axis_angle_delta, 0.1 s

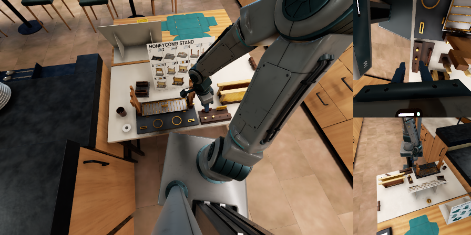R 331 58 997, -10 -28 -95, 88 43 -22, 34. Base. Head 8 66. Camera -18 158 1599, 40 6 -91, 14 -99 0

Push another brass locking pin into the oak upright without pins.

position: -2.5 0.6 -0.9; rotation: -0.94 -0.27 0.20 14.9
base: 0.0 0.0 0.0
head: -0.2 -0.1
